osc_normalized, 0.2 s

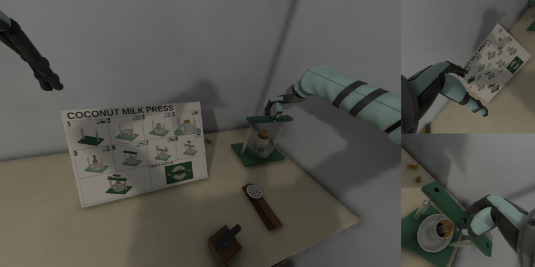R 669 -426 204, 0 -2 -100, 100 6 0, 26, tips 14 19 105, 17 57 105, 3 57 106. L 426 146 391, 0 0 -100, -100 0 0, 81, tips 13 10 103, 18 -89 104, 3 -90 105. Base. Camera 238 -21 453, 80 -20 -57, -20 -98 6

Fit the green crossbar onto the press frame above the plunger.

[0.005, -0.007, -0.023, -0.027, 0.011, 0.027, 0.72, 0.000, 0.000, 0.000, 0.000, 0.000, 0.000, 0.000, 0.000, 0.000, 0.000, 0.000, 0.000, 0.000, 0.000, 0.000, -1.00, 0.000, 0.000, 0.000, 0.000, 0.000, 0.000, 0.000, 0.000, 0.000, 0.000, 0.000, 0.000]
